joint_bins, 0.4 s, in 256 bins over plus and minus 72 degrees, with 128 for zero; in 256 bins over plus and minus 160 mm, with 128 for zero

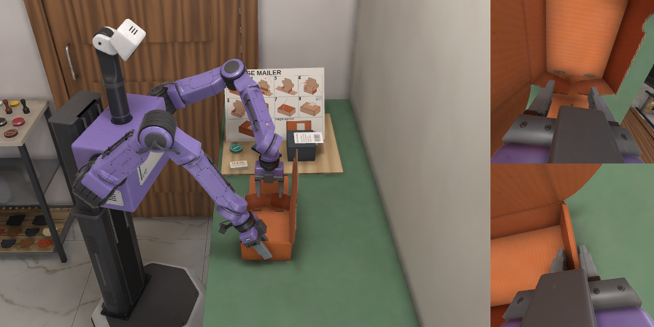R joints 139 -7 13 111 66 9 -69, 554 -132 836, 50 6 -86, 17 -99 3, 28. L joints 111 27 62 94 -47 -85 3, 512 92 885, 1 0 -100, -99 -15 -1, 67. Torso joints 687. Base. Camera 805 -1180 2000, -23 77 -60, 96 26 -3

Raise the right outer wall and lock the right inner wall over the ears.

120 150 142 127 127 158 95 50 128 128 128 128 128 128 128 181 128 128 128 128
